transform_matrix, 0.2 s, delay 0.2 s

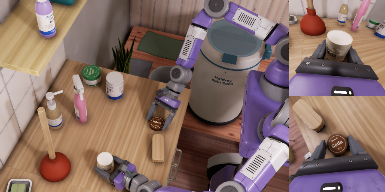R 476 49 20, 26 59 -77, 91 -40 0, 71. L 629 302 37, 87 -43 -24, -44 -90 0, 62. Camera 384 1017 1358, 10 -63 -77, -97 -22 5
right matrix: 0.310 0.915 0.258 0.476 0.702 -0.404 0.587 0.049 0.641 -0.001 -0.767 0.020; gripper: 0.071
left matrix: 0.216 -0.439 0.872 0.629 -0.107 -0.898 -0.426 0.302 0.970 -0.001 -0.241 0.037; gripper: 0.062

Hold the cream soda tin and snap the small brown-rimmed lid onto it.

right matrix: 0.311 0.915 0.258 0.476 0.702 -0.404 0.587 0.049 0.641 -0.001 -0.767 0.024; gripper: 0.052
left matrix: 0.217 -0.438 0.872 0.628 -0.108 -0.899 -0.425 0.302 0.970 -0.002 -0.242 0.040; gripper: 0.050
